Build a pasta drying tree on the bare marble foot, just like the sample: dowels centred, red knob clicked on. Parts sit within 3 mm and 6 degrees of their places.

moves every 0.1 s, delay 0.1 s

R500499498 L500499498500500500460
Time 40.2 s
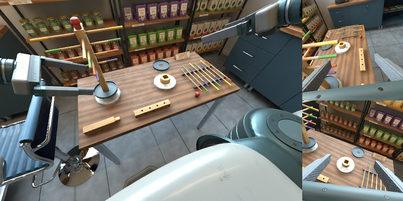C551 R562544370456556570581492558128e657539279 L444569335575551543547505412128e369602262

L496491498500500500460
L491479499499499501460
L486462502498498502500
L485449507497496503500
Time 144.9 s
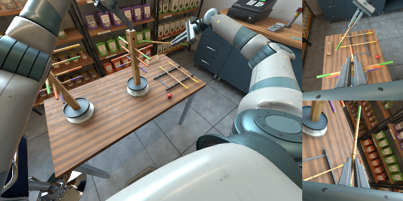C551 R537592452434566535494448585008e616560350 L478553411553577536556500417009e422539312

R488466501512479498500
R487467499512479499500
R485469497512479499500
R482471494512480499500
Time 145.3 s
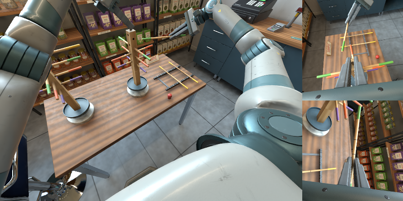C551 R533581453427563527473437573008e610558355 L478553411553577536556500417009e422539312

R478478489510482498500
R476484485508486498500
R475491482505491499500
R477495482
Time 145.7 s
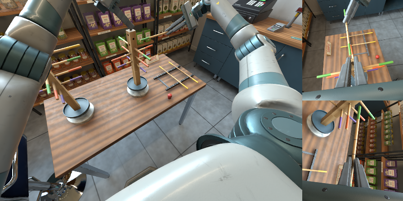C551 R526574450424562519458430558008e604557359 L478553411553577536556500417009e422539312

R484498486
hold
hold
hold
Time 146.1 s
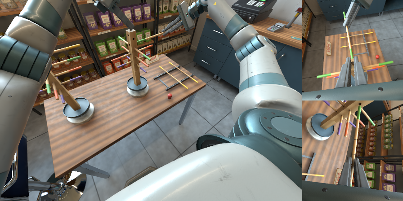C551 R521574446423562518457429556008e604557358 L478553411553577536556500417009e422539312

hold
R499498497500500500509
R498498495
R496498493
R493499492
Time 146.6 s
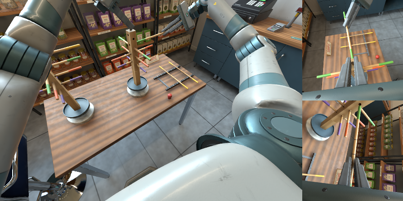C551 R520573446423561518457429556009e604557358 L478553411553577536556500417009e422539312

R490499491
R488499489e500500500
R491498491e500498500
hold
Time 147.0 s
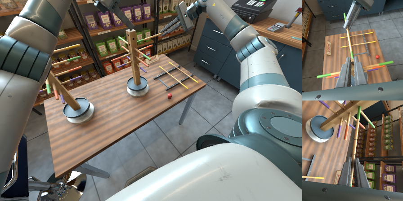C551 R518574443423562518457430556009e605558358 L478553411553577536556500417009e422539312

R498498497
hold
hold
R489498491
R478498482
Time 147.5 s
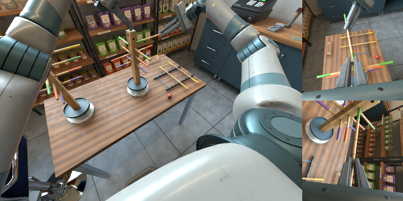C551 R516574442423562518457429556009e606557357 L478553411553577536556500417009e422539312

R465499472
R458499466501499500500
R454498463
R453498462
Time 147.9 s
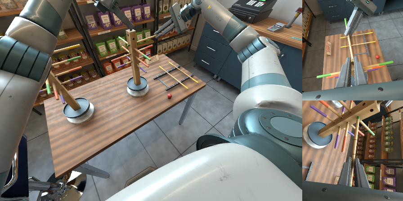C551 R507574435423562518457429556009e606558357 L478553411553577536556500417009e422539312

R454498462
R456499463
R463498468
R471498475
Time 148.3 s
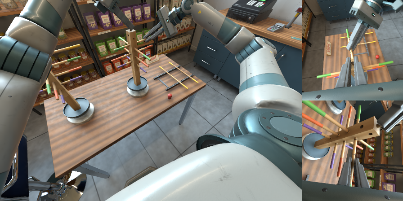C551 R491574423423562518456429555009e604559358 L478553411553577536556500417009e422539312

R483498485
R491499492
hold
hold
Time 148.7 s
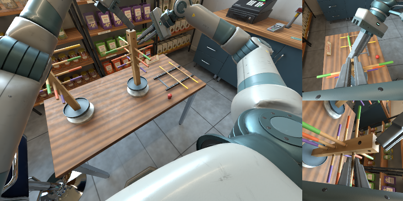C551 R484574417423561518456429555009e602559360 L478553411553577536556500417009e422539312

hold
R500499498500500500517
hold
hold
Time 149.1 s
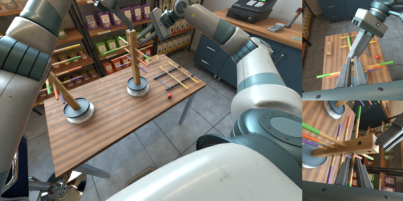C551 R484574417423561518456429555026e602559360 L478553411553577536556500417009e422539312

hold
R501497498
R508488497
R515478495500501500500
R520473495499503500500
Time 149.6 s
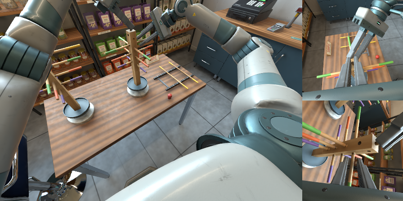C551 R485572417423561518456429555026e603559359 L478553411553577536556500417009e422539312

R522475495497506500500e514487493
R526482498494510501500
R530490501490515501500
R534502506488518502500
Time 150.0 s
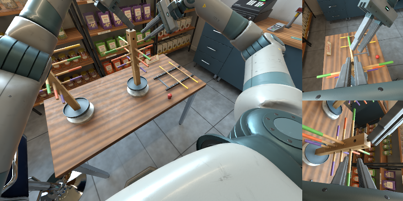C551 R493564416424562521461431562026e608554357 L478553411553577536556500417009e422539312

R535513509487520501500
R535524512487520502500
R533530512487520501500
R533535513487520501500
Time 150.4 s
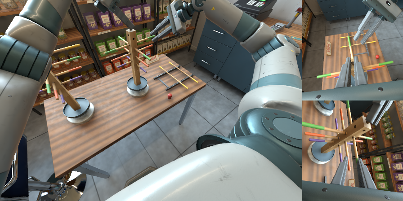C551 R505569420429564529479442579026e615554351 L478553411553577536556500417009e422539312

R532537513487521501500
R532540514488521501500
R531541513488521502500
R531541512488521501500
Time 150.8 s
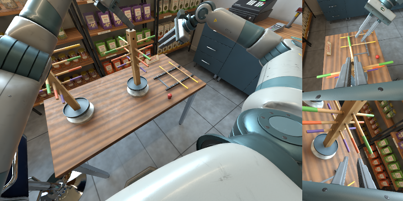C551 R516583425435568535501455589026e621555346 L478553411553577536556500417009e422539312

R531541511488521501500
R531541509488521501500
R532541508488521501500
R533540506488521501500
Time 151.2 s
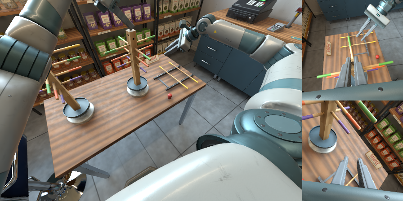C551 R528599429444573540527470592026e626557342 L478553411553577536556500417009e422539312

R533540504489521501500
R533539502489522501500
R534538501489522501500e505499495
R535538499489522500500e505499495
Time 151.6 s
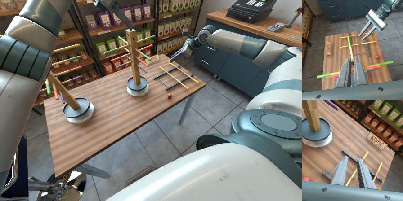C551 R538611431452577542547482586026e628558340 L478553411553577536556500417009e422539312

R535538498489522500500
R533540496489522500500
R531541496490521500500
R525542498491520500500
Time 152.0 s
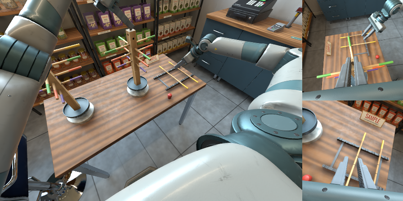C551 R550625430463583543568493573026e630558338 L478552411553577536556500417009e422538313

R517542500492517500500
R508537502494512500500
R501529503496507500500
R498516503
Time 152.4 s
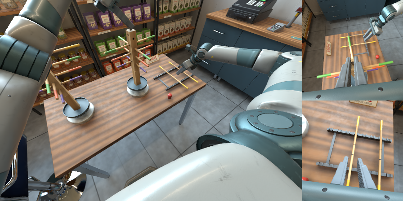C551 R556639431470586541580499559026e629561338 L478552411553577536556500417009e422538312

R498507501
hold
hold
hold
R497509502
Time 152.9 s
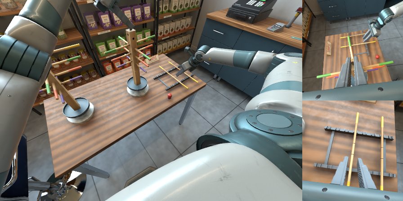C551 R555642432471587541581500558026e627563340 L478552411553577536556500417009e422538312

R494521505
R493532506
R494535506
R496532503501500500500
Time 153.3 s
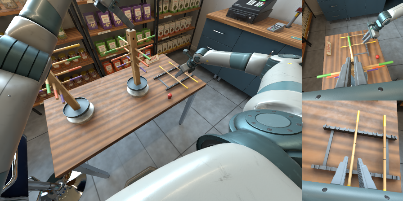C551 R554648433471587540581500558026e625566342 L478552411553577536556500417009e422538313

R498525502
R499515500
hold
hold
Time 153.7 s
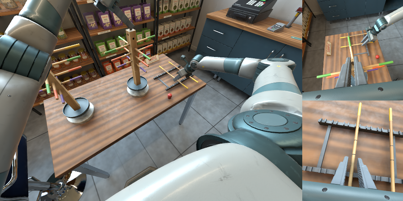C551 R553658434471587541581500558026e622570343 L478552411553577536556500417009e422538312

hold
R499499499500500500474
hold
hold
hold
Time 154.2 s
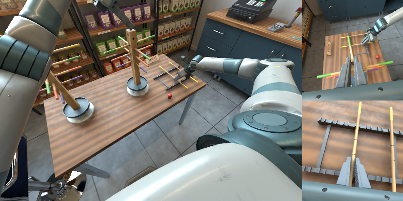C551 R553659435471586541581500558009e621570344 L478552411553577536556500417009e422538312

R500496498
R500484498
R500469497
R497454490498501502500
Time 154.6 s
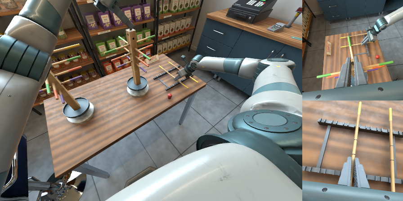C551 R553657434471586541581500558008e622570343 L478552411553577536556500417009e422538312

R494446480495503505500
R491444467492504508500
R490445458490505510500
R490448451489504512500
